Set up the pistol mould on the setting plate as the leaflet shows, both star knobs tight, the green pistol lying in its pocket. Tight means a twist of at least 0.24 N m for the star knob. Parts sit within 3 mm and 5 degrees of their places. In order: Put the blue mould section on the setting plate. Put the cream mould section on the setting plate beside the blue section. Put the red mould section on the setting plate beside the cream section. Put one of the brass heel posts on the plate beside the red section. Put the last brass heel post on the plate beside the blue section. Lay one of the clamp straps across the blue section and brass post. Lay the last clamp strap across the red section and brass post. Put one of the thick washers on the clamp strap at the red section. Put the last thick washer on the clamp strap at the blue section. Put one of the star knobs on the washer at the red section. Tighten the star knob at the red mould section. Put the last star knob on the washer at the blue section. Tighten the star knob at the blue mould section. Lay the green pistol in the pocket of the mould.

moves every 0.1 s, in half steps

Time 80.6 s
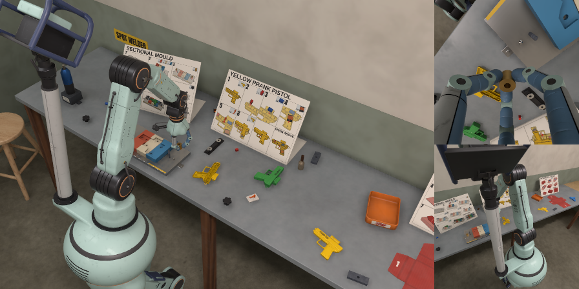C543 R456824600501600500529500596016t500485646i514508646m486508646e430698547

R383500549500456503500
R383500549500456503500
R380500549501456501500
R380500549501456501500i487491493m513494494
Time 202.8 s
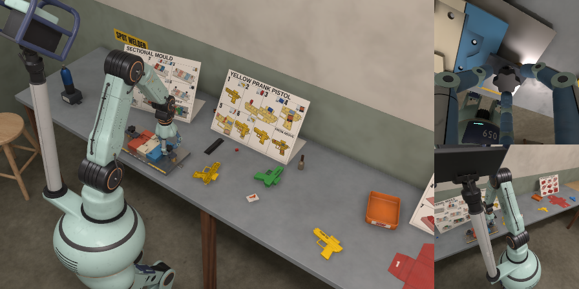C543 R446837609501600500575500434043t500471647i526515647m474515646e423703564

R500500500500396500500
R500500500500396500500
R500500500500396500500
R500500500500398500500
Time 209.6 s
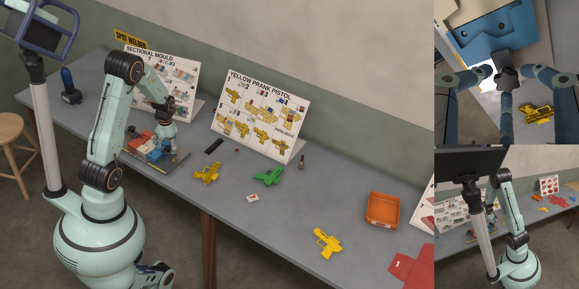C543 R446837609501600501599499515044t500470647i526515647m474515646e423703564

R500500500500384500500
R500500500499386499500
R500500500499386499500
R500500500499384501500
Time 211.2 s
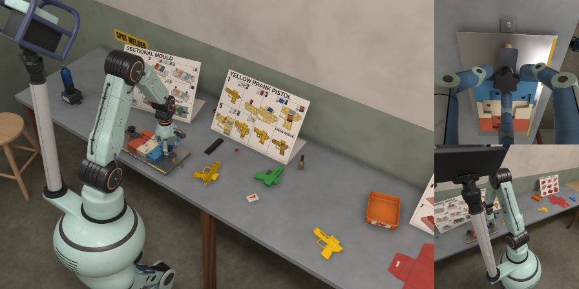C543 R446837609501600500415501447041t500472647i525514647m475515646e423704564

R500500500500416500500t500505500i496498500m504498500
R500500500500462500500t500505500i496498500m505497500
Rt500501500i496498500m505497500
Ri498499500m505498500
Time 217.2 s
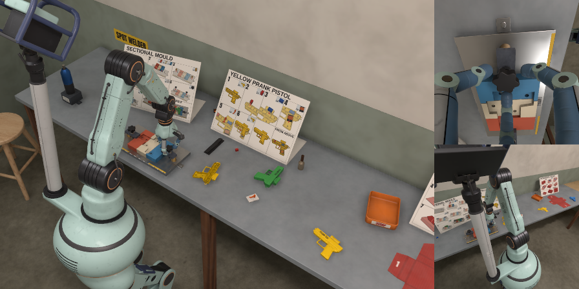C543 R446837609500600500410501457043t500470647i526515646m475515647e423704564

R500500500499386499500
R500500500500416500500t500505500i496498500m504497500
R500500500501464501500t500505500i496498500m504498500
R501500499500492500500t500505500i496498500m504498500
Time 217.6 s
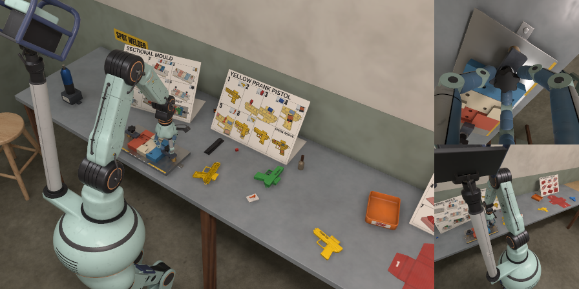C543 R446837609500600500441501419033t500476647i521513647m479512647e423704564

Rt500500499i496497500m501500500
Rt500503499i499499499m503499499
Rt500509496i492495496m510494495
R500500500500532500500t500513495i487493494m515492493
R500500500500580500500m515492493
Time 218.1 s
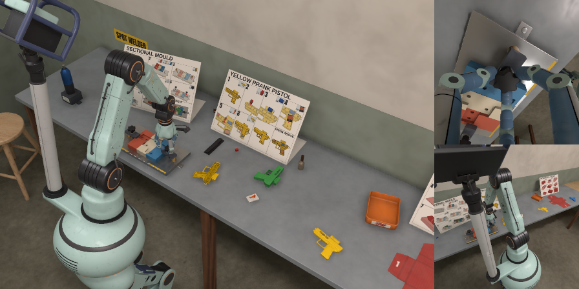C543 R446837609501600500433500426030t500477646i520512646m480512646e423704564

R499500499500608500500
R499500499500618500500t500512495i487492494m514491493
R500500500500618500500t500514495i485491493m516490492
R500500500500618500500t500516493i483491491m518489490
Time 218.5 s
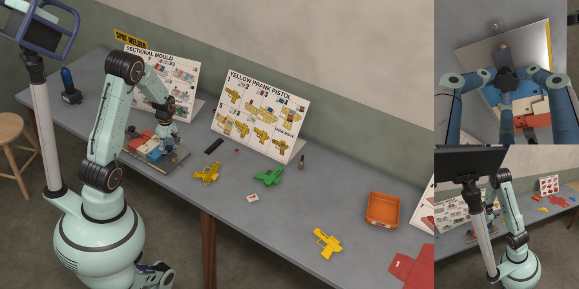C543 R446837609501600500400501501029t500477646i520511646m480512646e423704564

R501500499501618499500i482490491m519488490
R499500499501618499500
R499500499501618501500
R500500500501620501500
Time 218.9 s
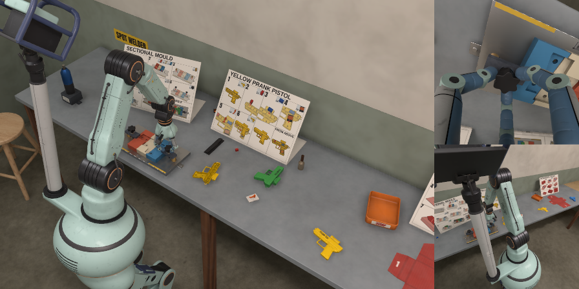C543 R446837609501600501439500579029t500478646i519512646m480512646e423704564

R500498500500616500500
R500498500500618500500
R500500500500620500500
R500500500501618501500
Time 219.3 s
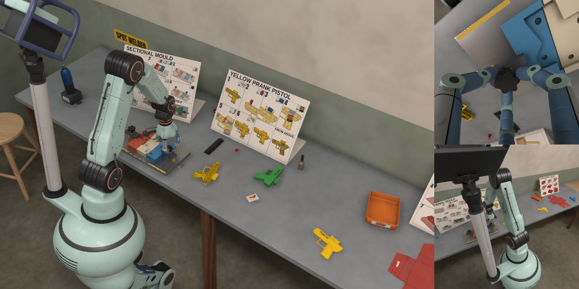C543 R446837609501600500524500597029t500478646i519512646m480512646e423704564

R501500499501618501500
R501500499500620500500
R499500499500616500500i481490490m518487490
R499500499500616500500
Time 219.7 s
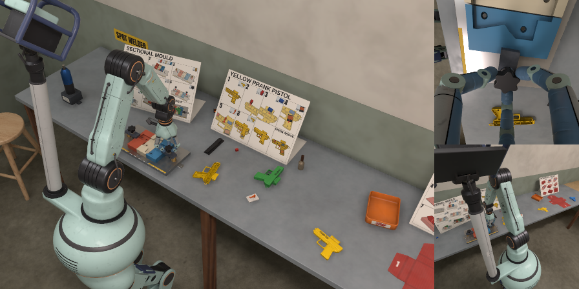C543 R446837609501600500591499541029t500478646i520512646m481512646e423704564

R500500500500616500500
R500500500500616500500
R500500497500618500500
R500500497500618500500
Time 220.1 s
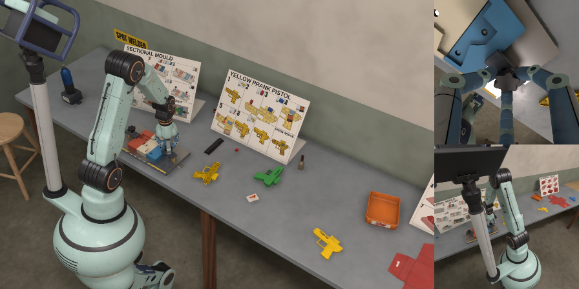C543 R446837609501600500589500454029t500478646i520511646m481512646e423704564

R499500499500618500500
R499500499500620500500
R499500499500618500500m517486490
R499500499500618500500t500515494i482491491m517487491
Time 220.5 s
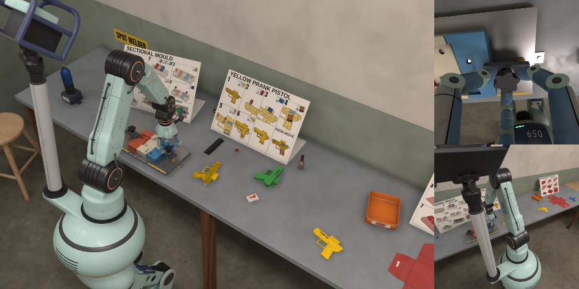C543 R446837609500600500520500402029t500477646i519511646m481511646e423704564

R499500499500586500500t500507497i491496496m508494496
R499500499500532500500t500500499i501500500m500501500
R500500500500498500500t500498500i502501500m498502500
R500500500500486500500t500497500i503502500m497502500
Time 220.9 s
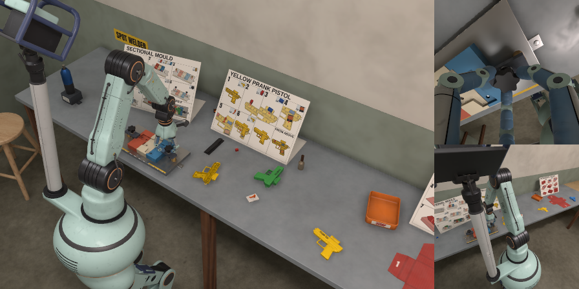C543 R446837609500600500485500401033t500475646i521512646m479512647e423704564

R500500500500458500500t500495500i505503500m495503500
R500500500500418500500t500495500
R500500500500392500500t500497500
R500500500500386500500
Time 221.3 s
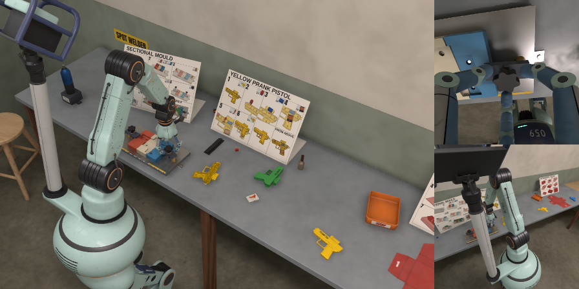C543 R446837609500600500538500408043t500470647i526515646m475515647e423704564

R500500500500384500500
R500500500500382500500
R500500500500384500500
R500500500500384500500
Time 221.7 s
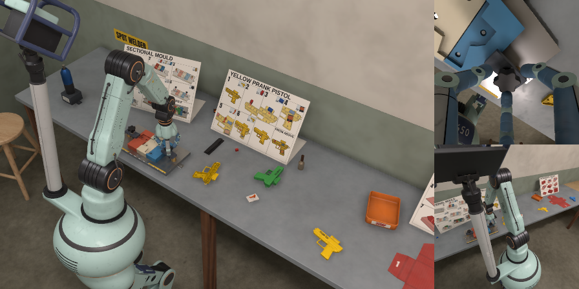C543 R446837609501600500596500472044t500470647i526515646m474515647e423704564

R500500500500386500500
R500500500500386500500
R500500500500384500500
R500502500500384500500
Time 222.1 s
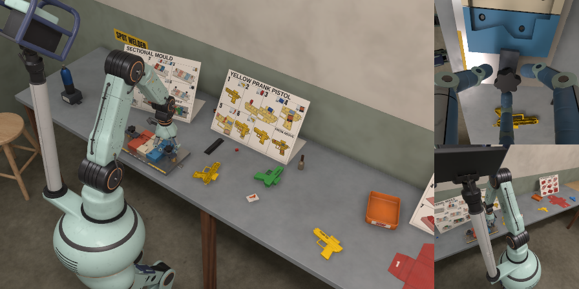C543 R446837609501600500583499556044t500470647i526515646m474515647e423704564

R500502500500384500500
R500500500499384499500
R500500500499384499500
R500500500500384500500
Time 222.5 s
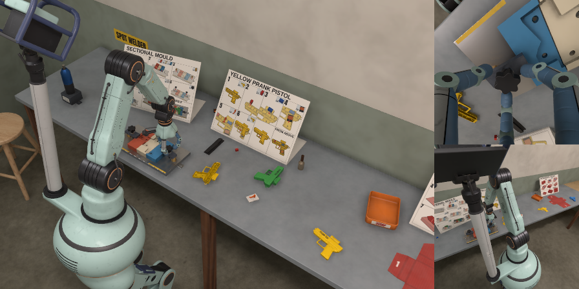C543 R446838609501600500509500600044t500470647i526515646m474515647e423704564

R501500501500384500500
R501500501500384500500
R500500500500384500500
R499500499499384499500
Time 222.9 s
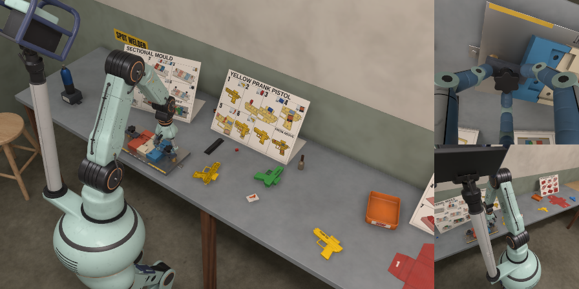C543 R446838609500600501429500570044t500470647i526515646m474515647e423704564

R500500500499382499500
R500500500500384500500
R500502500500386500500
R500500500500384500500t500501500i499500500m501499500
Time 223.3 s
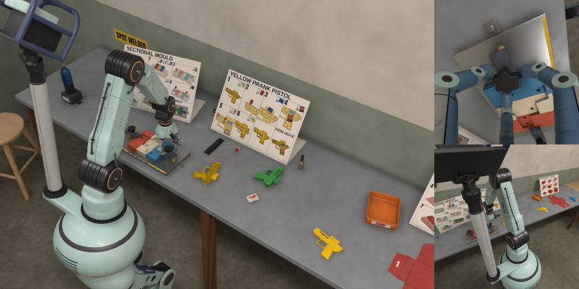C543 R446838609501600500401501489044t500470647i526515646m474515647e423704565

R500500500500384500500t500505500i496498500m504497500
R500500500500386500500
R500500500500414500500t500505500i496498500m505498500
R500500500500464500500t500505500i496498500m505498500
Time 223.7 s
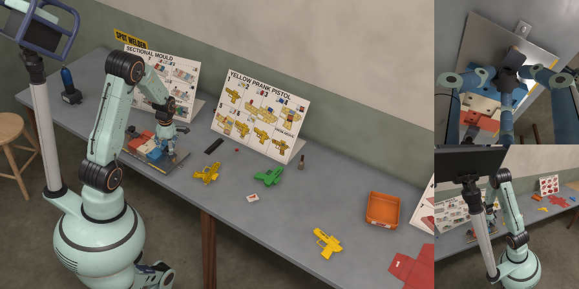C543 R446838609500600500438501421035t500475647i522513646m478512647e423704565

Rt500505500i496498500m505498500
Rt500499500i496497500m501500500
Rt500504498i496497498m505497497
R500502500500530500500t500511495i489493494m513492493
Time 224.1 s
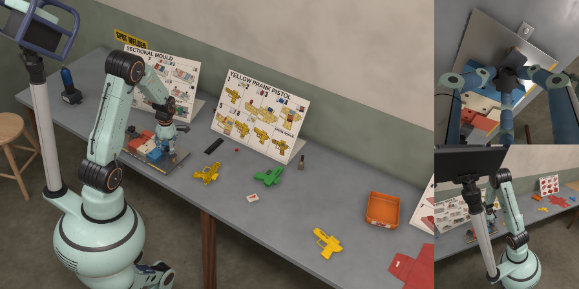C543 R446838609500600500439501421031t500476647i520511647m480512647e423704565

R500502500500578500500t500513495i487493493m515492493
R500500500500608500500
R501500499500616500500t500512495i486493494m514491493
R501500499500618500500t500514495i484492493m516489492
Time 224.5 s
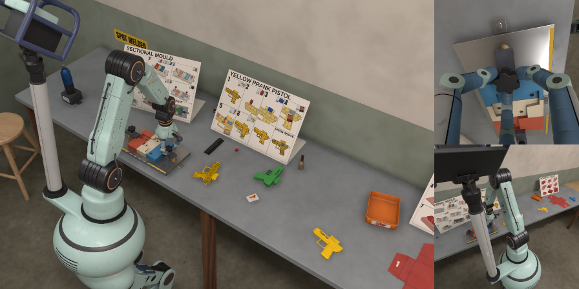C543 R446838609501600501401501490029t500477646i520511646m481512646e423704565

R499500499500618500500t500515494i483491492m518488491
R499500499500616500500i482490491m519487490
R500500500500620500500t500515493
R500500500500620500500
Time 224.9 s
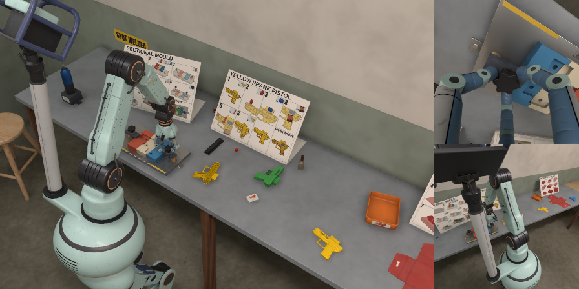C543 R446838609501600500430501572029t500478646i519511646m481512646e423704565

R500500500500618500500
R500500497501616501500
R500500497501620501500
R500500500500618500500
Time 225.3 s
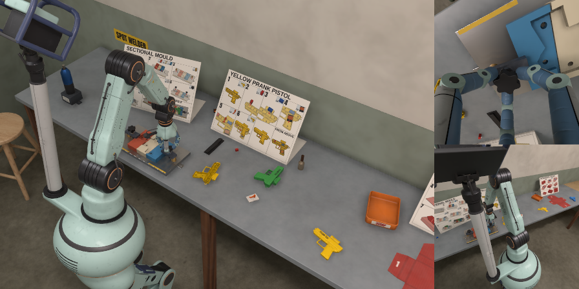C543 R446838609501600500513499599029t500478646i520511646m481513646e423704565

R500500500500618500500
R499500499500618500500t500512495i484493492m514487492
R499500499501618501500t500511495i485495493m512487493
R500500500501618501500t500512495i481494492m512485492
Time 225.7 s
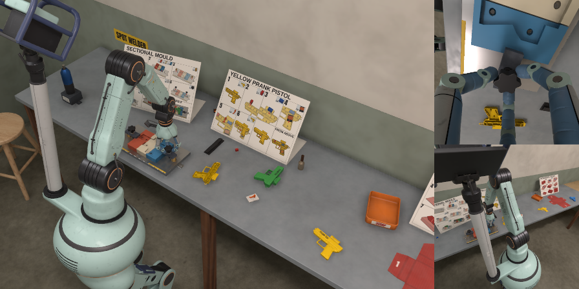C543 R446838609501600500585499553030t500478646i522509646m483514646e423704565

R499500501500620500500t500514494i478494490m513483491
R499500501500460500500t500515494i476496490m512481491
Ri475498490m511480491
Ri477494489
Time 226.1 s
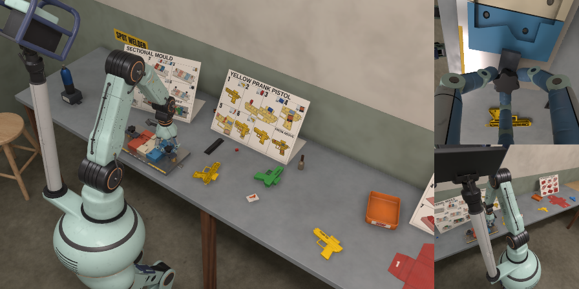C543 R446838610501600501582499558029t500478646i517514646m478509647e423704565

Ri482490491m518487490
R501500496i485489491m520489489
R501500496500506500500
R501500496500518500500
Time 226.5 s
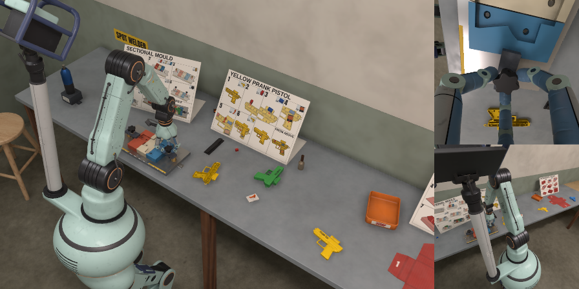C543 R446838610501600501584499555029t500478646i518513646m479510646e423704565

R501500496500526500500
R500500497500530500500
R500500497500532500500
R500500497500532500500i480492490m517485490
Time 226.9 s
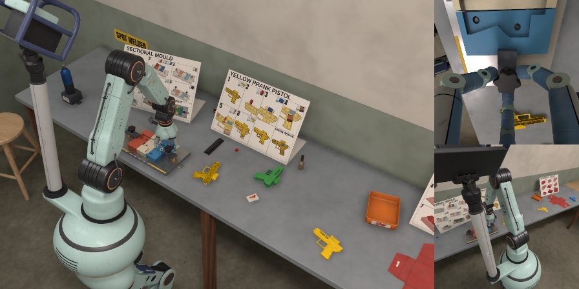C543 R446838609501600500594499534029t500478646i522510646m483513646e423704565

R500500500500532500500
R500500500500532500500i478494490m513483491
R500500500500530500500i476496490m512481491
R500500500500498500500
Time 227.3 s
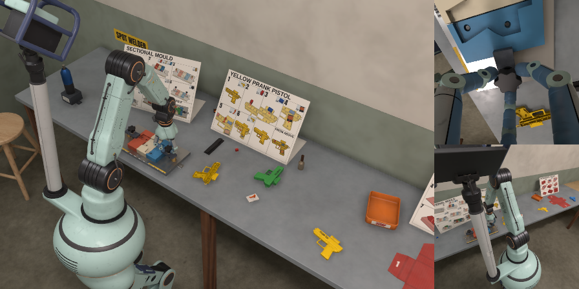C543 R446838609500600500599500516030t500478646i524507646m485515645e423704565

Ri474499489m509478491
hold
Ri474499489
hold
Rt501513494i477499491m508481492
Rt500505498i491499497m505494497
Rt500499500i501500500m499500500
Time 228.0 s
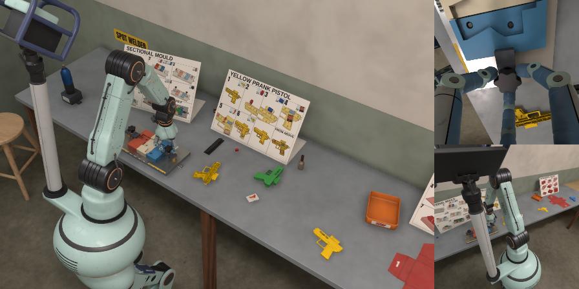C543 R446838609500600500597500522030t500477646i523509646m484515646e423704565

Rt500497500i502501500m498501500
Rt500495500i503503500m495501500
Rt500491500i506507500m489503500
Ri505507500m489502500
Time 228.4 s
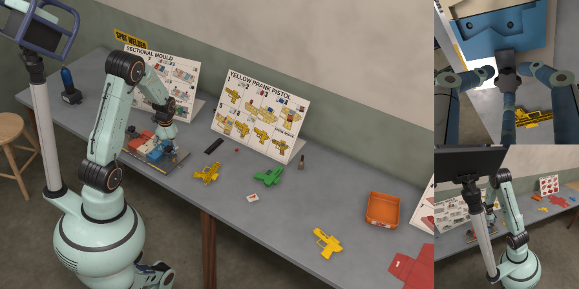C543 R446838609500600500598500521041t500471647i527512646m479517646e423704565

Ri502505500m492500500
Ri499502500
hold
hold
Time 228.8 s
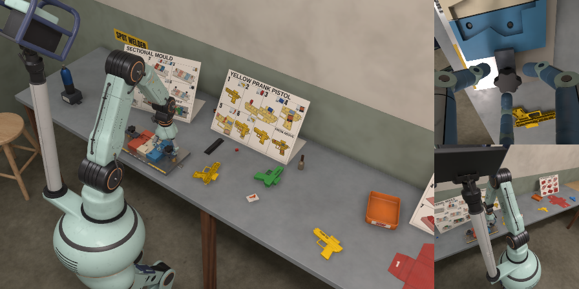C543 R446838609500600500598500521050t500467647i529516646m471517646e423704565

R500474500
R507448498500498500500
R542444490500486500500
R579458481500474500500t500494500i506504500m494503500
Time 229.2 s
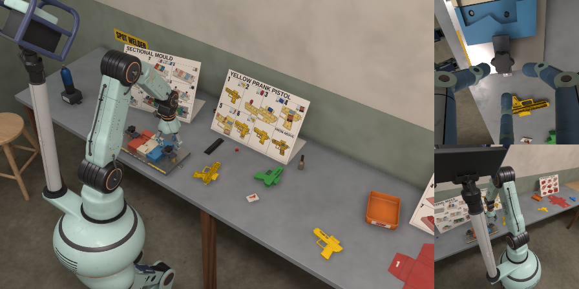C543 R452828607501600501596499528051t500466647i529516646m471517646e422701559

R605476475500468500500t500482500i516510500m484509500
R617494472500464500500t500477500i521512500m480512500
R618506471499462499500i516509500m484509500
R615508471499462499500
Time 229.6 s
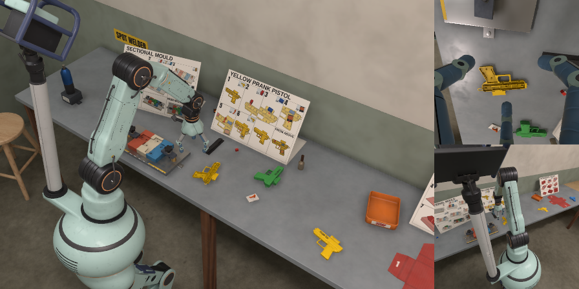C543 R477827601500600501585500553096t500444647i549528647m452528646e430703558

R618506471499462499500t500497500
R617506472499464499500
R618508471500462497500
R618508471500462497500
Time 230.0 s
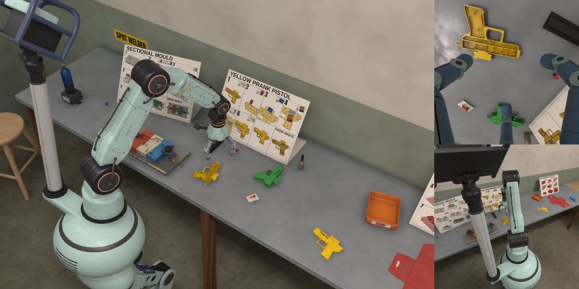C543 R503828595500600500566500575100t500442647i550529647m450529646e444710558

R614506472499464499500
R617506472500464500500
R618508471501462499500
R618508471500462497500
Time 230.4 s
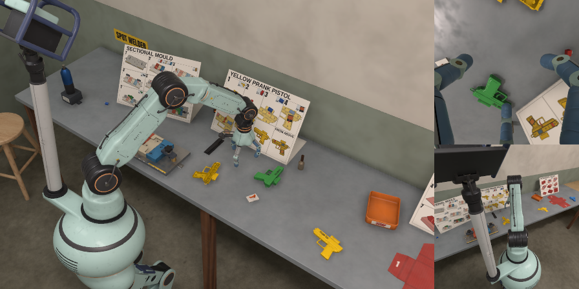C543 R529829588499600500542500591100t500442647i550529647m450529646e459722557

R617508472500464497500
R617510472500464497500
R611516472501464499500
R600524476501468499500
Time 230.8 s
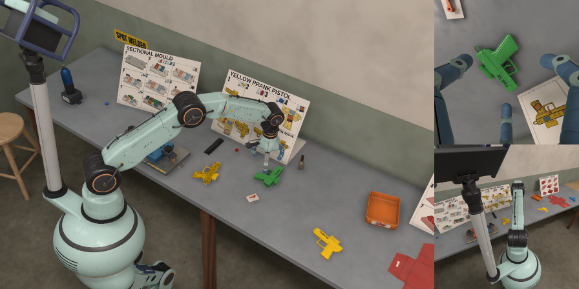C543 R553832582499600500516500599100t500442647i550529647m450529646e474740555

R563536485500480497500
R524544495500492497500
R504528501
hold
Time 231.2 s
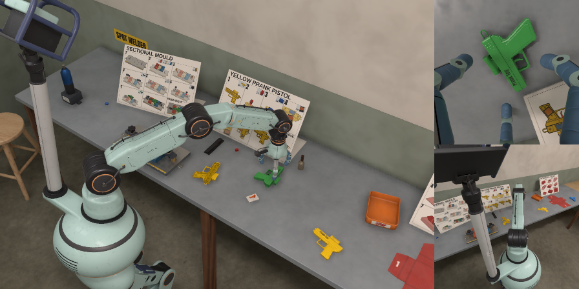C543 R559838580500600500510500600100t500442647i550529647m450529646e480752554

hold
hold
R500520500
R499540499
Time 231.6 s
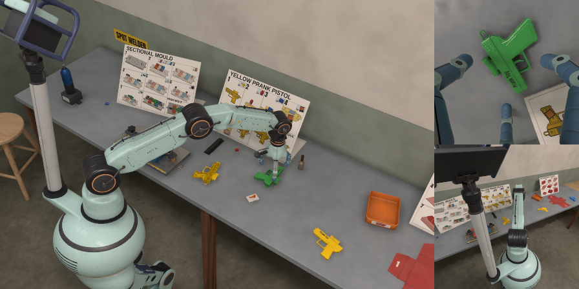C543 R559841580500600500510500600100t500442647i550529647m450529646e480753554

R499546499500502500500
R499544499
R499538499
R499534499
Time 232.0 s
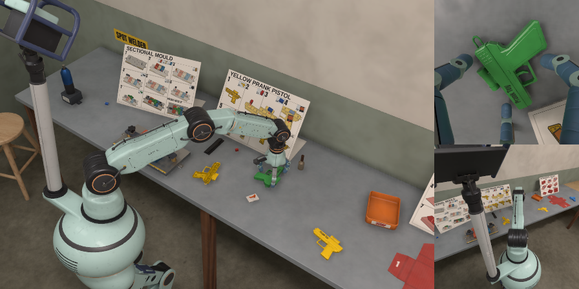C543 R559850580500600500511500599100t500442647i550529647m450529646e482757554

R500520500
hold
hold
R500498500
Rt500508500i495497500m506497500
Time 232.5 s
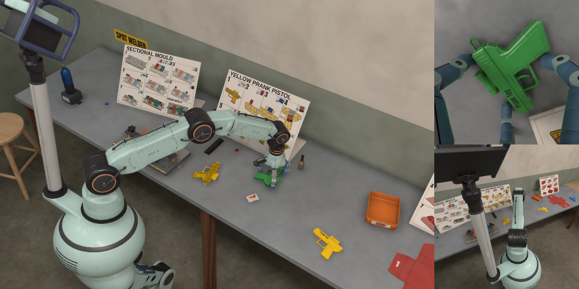C543 R559852580500600500511500599099t500442647i550529647m450529646e482758554

R500498500t500514500i490494500m511494500
Rt500512500i490494500m511494500
Rt500507500i490494500m511494500
Rt500510500i490494500m510494500
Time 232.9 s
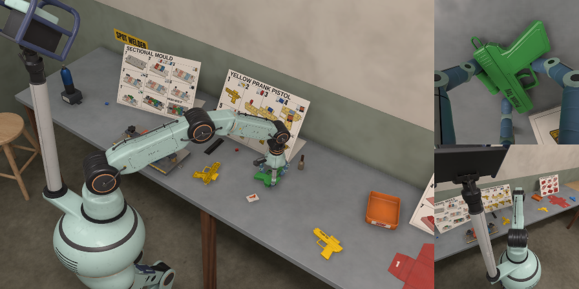C543 R559852580500600500511500599074t500455647i540523647m461522646e482758554

Rt500502500i497498500m503498500
Rt500505499i493496499m506497499
Rt500508498i488493497m510495498
Rt500509498i487492497
Rm509496498
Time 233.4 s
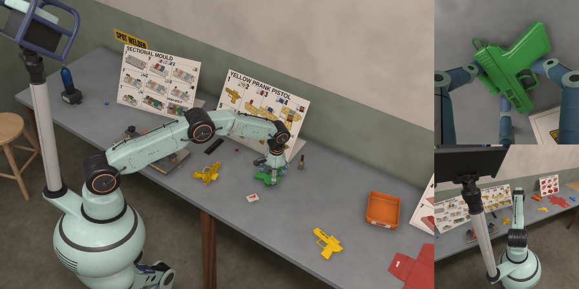C543 R559852580500600500511500599065t500460646i538523647m467517646e482758554

Rm507500498
Ri487491497
hold
Ri488490497
R500496500
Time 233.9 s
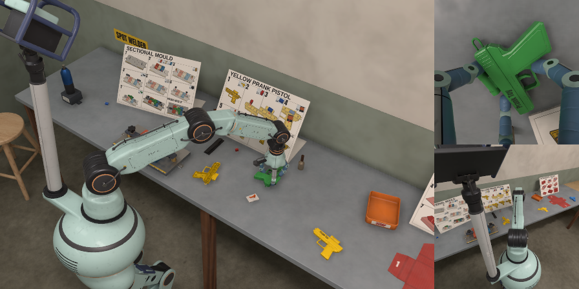C543 R559852580500600500511500599065t500460646i538523647m467516645e482758554

R500488500
R500466500i488490497m507501499
R500438500
R493410502500498500500
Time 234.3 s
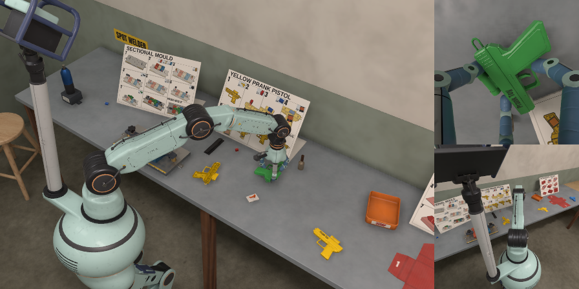C543 R559842580500600500510500599065t500460646i539522647m468517645e481754554

R479394508500492500500
R444410522500482500500
R409442535500470500500
R391474540499464501500
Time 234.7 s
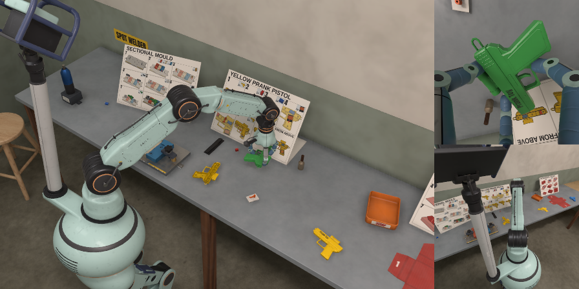C543 R544825586501600500493500600065t500460646i539522647m468517645e470734555

R384494542499462501500
R381502542499460501500i488490497m506502499
R383504543499460501500
R381504545500460503500
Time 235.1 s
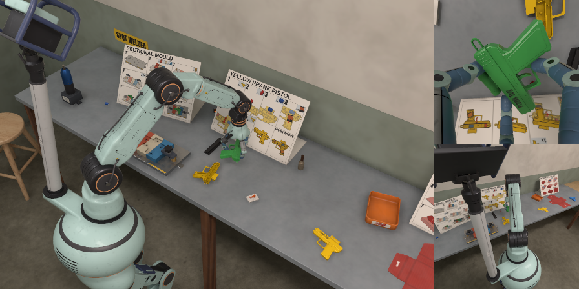C543 R518826595501600500464501593065t500460646i540522647m468518645e455719559

R383504543501460501500
R381504542500460500500
R384504542499462501500
R383504543500460503500
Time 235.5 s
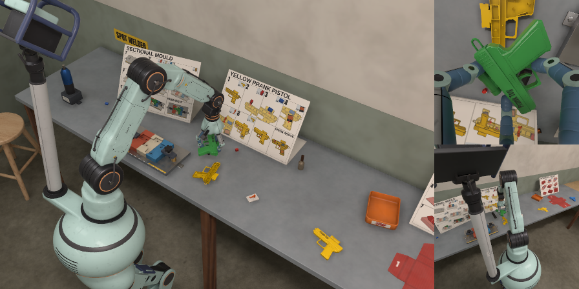C543 R491827605501600500437501578065t500460646i540522647m469518645e441710561

R383504543500460503500
R384504542499460501500
R385504543499460501500
R383504543500462503500m504501500
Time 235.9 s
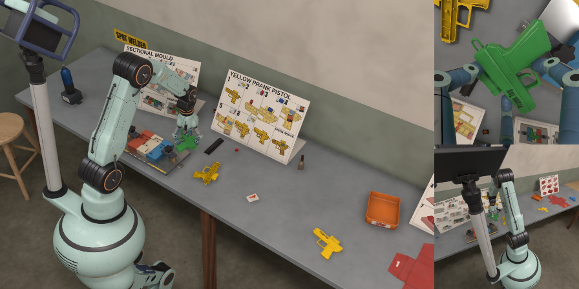C543 R465828614501600499416501555065t500460646i540522647m469518645e430706563

R384504542501462501500
R383504543501460501500
R385506543500460503500
R385510543500462503500
